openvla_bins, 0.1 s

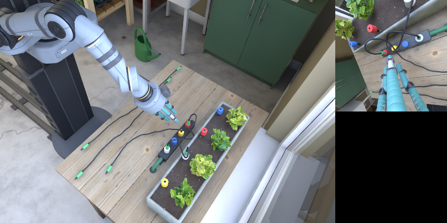R 18 21 1025, 48 41 78, -27 91 -32, 32. Base. Camera 973, 5 -57 -82

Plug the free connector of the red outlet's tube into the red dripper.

116 130 126 126 108 133 64 128 128 128
